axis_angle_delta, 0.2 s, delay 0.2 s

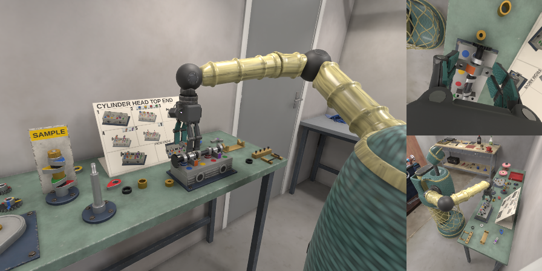R 673 5 154, 0 2 -100, 100 -4 0, 71. Base. Camera 90 432 456, 71 -61 -35, -64 -77 5

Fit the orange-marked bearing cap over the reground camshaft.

position: 0.7 -2.8 -2.5; rotation: -0.77 0.17 0.62 0.6; gripper: 6.1
base: 0.0 0.0 0.0
